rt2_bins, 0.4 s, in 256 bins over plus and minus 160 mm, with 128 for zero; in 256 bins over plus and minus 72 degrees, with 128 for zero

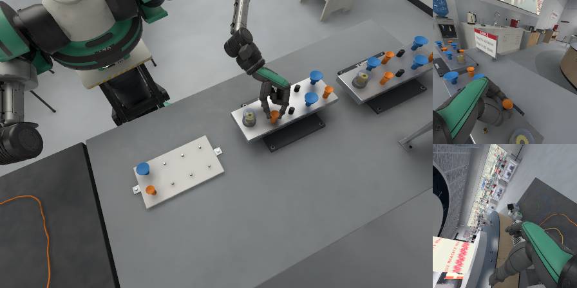R 424 -485 493, 95 -30 10, -26 -91 -32, 96, tips 15 -12 123, 21 106 124, 4 106 125, -13 107 122, -28 104 102. L 603 323 94, 58 -38 -72, -57 -82 -3, 5, tips 16 -32 124, 16 -59 126, 7 -44 65, -10 -42 58, -21 -41 53. Base. Camera 850 22 665, -41 17 -90, 53 85 -8

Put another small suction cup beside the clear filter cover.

0 128 128 128 128 128 128 0 128 128 128 128 128 128 128 128 128 128 128 128 128 128 128 127 129 127 128 128 128 239 127 135 130 127 121 130 128 128 128 128 128 128 128 128 128 128 128 128
